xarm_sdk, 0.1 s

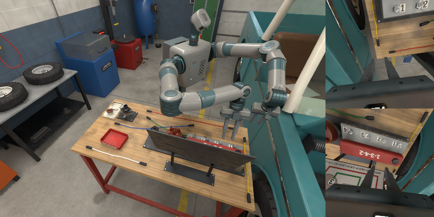R 607 -280 243, 21 -26 -94, 78 62 0, 36. L 631 -1 198, -16 25 -96, -85 -53 0, 37. Base. Camera 783 -880 915, -57 47 -67, 64 77 0
right.set_servo_cartesian([606.5, -279.9, 243.5, 179.8, 19.8, 128.6])
right.set_gripper_position(238)
left.set_servo_cartesian([631.4, -1.5, 198.0, -179.8, 17.2, -57.7])
left.set_gripper_position(243)
base.move(0.0, 0.0, 0.0)

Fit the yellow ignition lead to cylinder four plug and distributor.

right.set_servo_cartesian([613.0, -281.4, 240.8, 179.9, 19.8, 128.6])
left.set_servo_cartesian([634.1, -5.5, 195.1, -179.9, 18.1, -57.7])
base.move(0.1, 0.1, 0.0)
